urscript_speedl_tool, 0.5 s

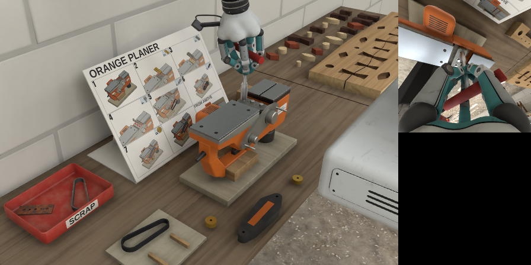R 108 444 975, 18 98 7, 91 -19 36, 4, tips 0 -7 145, 9 -2 147, 7 9 148, -6 10 147, -9 -2 147. Base. Camera 698, 0 54 84, 100 0 0

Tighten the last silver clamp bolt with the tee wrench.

speedl(in_tool([0.007, 0.004, 0.001, -0.01, -0.38, 1.97]), a=5)
rq_move(214)
set_thumb([0.000, 0.000, 0.000])
set_index([0.000, 0.000, 0.002])
set_middle([0.001, -0.001, 0.002])
set_ring([0.000, 0.000, 0.000])
set_little([0.000, 0.000, 0.000])
set_base([0.000, 0.000, 0.000])
